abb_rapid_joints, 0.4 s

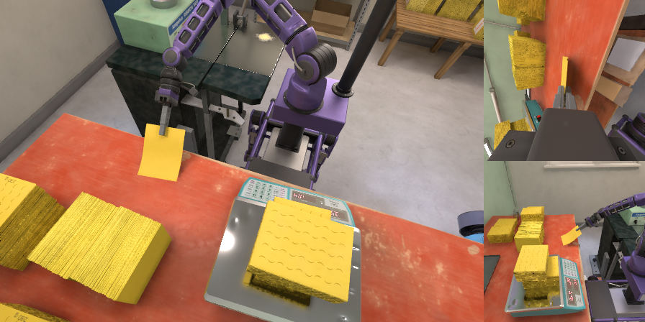R joints -62 -61 -117 109 7 26 -1, 357 -422 884, 81 11 -58, -58 -7 -81, 2. Torso joints 60. Camera 787 -21 1539, -53 -14 -84, -32 95 4
MoveAbsJ [-61.6,-61.0,-117.0,109.2,7.1,25.7,-1.4], vmax, fine, tool0;
g_MoveTo 1.6;
Set_torso [59.8];

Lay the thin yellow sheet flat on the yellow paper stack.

MoveAbsJ [-61.7,-60.4,-116.8,109.1,6.9,26.5,-1.4], vmax, fine, tool0;
g_MoveTo 0.0;
